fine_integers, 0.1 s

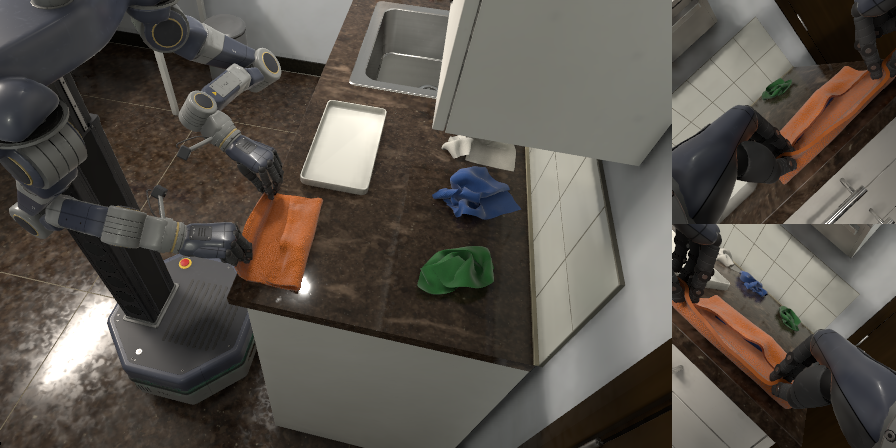R 373 -159 955, 43 15 -89, 85 28 45, 0, tips 14 37 125, 25 48 125, 5 49 127, -11 43 56, -22 42 51. L 370 20 955, 39 -12 -91, -88 26 -41, 0, tips 15 -38 126, 21 -52 126, 4 -48 126, -13 -48 122, -28 -49 109. Base. Camera 658 -655 1761, -11 61 -79, 97 23 3
37279,-15905,95468,16454,22888,5535,0,1439,3702,12538,2455,4835,12506,549,4947,12674,-1051,4316,5569,-2211,4179,5097,37040,2033,95505,-17056,22885,-4864,0,1527,-3786,12555,2086,-5236,12621,436,-4837,12620,-1274,-4753,12200,-2797,-4935,10936,0,0,0

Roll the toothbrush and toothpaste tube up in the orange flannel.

38394,-16137,96044,16986,23421,4415,0,1697,5931,11692,2063,3855,12052,495,3770,12030,-1074,4350,5550,-2162,4159,5134,38219,1986,96097,-17409,23368,-3976,0,1650,-6025,11688,1978,-3993,12143,461,-4140,12222,-1273,-4744,12199,-2793,-4931,10936,-17,2,-1
